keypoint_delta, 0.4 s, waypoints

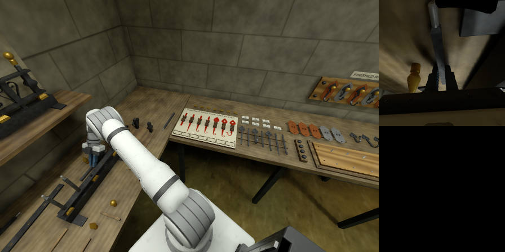R -553 756 460, -16 82 -54, 96 1 -27, 12. Base. Camera 774, 0 70 72, 100 0 0

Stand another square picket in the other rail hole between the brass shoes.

R500492501511499495489499502 B499500500
